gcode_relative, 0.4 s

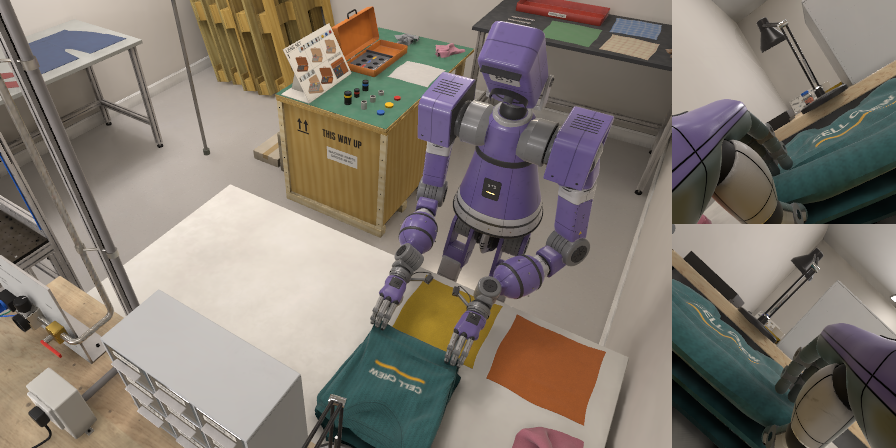R 470 -107 868, 67 -1 -74, 73 20 65, 33, tips 15 23 124, 21 71 125, 4 70 125, -13 71 122. L 466 104 867, 67 0 -74, -74 -10 -67, 35, tips 15 -21 124, 21 -71 125, 4 -71 125, -13 -71 122. Base. Camera 1285 310 2067, -61 -43 -67, -57 82 -2

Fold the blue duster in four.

T1 G91 G1 X-40.2 Y-2.4 Z13.4 A1.5 B2.1 C-0.5 S37.1
T1 M100 (thumb) -0.1 -2.9 0.0
T1 M100 (index) 0.0 3.0 0.0
T1 M100 (middle) 0.0 4.0 0.0
T1 M100 (ring) 0.0 4.0 0.0
T2 G91 G1 X-40.3 Y1.1 Z13.6 A0.5 B2.5 C0.0 S37.9
T2 M100 (thumb) 0.7 0.2 0.0
T2 M100 (index) 0.0 -2.3 0.0
T2 M100 (middle) 0.0 -2.3 0.0
T2 M100 (ring) 0.0 -2.2 0.0
